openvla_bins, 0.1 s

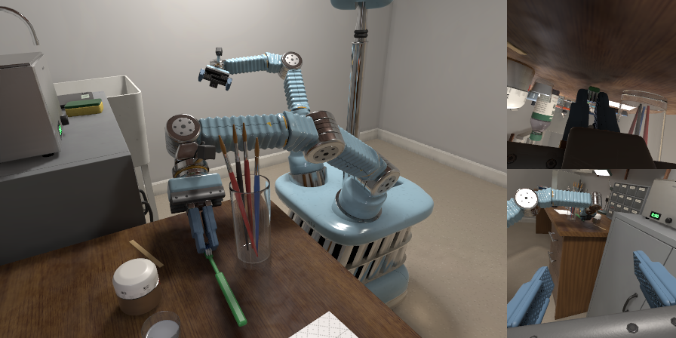R -145 -324 1231, 2 49 -87, -94 -27 -18, 94. L -80 128 570, 27 86 -43, 93 -12 36, 11. Camera 391, -5 -90 -43

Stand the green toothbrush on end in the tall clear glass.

128 128 128 128 128 128 255 127 125 129 128 128 128 1
